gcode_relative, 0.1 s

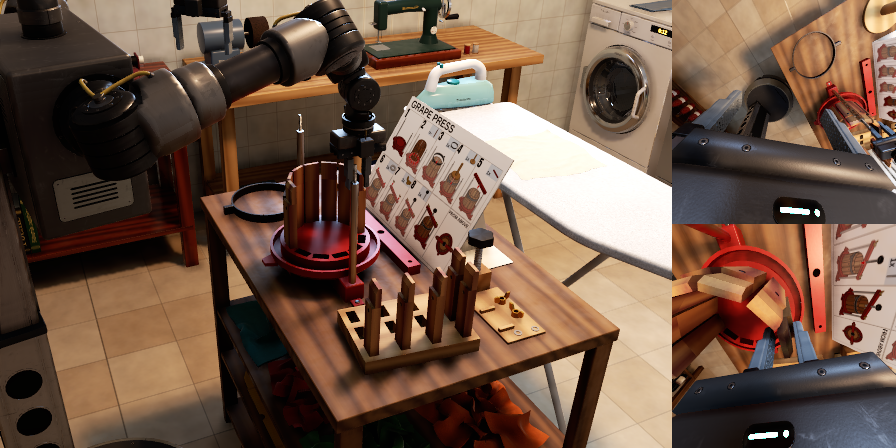R 616 -77 993, 1 0 -100, 99 -15 1, 26. L 451 310 1219, 0 0 -100, 65 -76 0, 110. Base. Camera -183 -1204 1681, 48 72 -50, 84 -55 1

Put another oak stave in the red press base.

T1 G91 G1 X0.0 Y-1.5 Z14.2
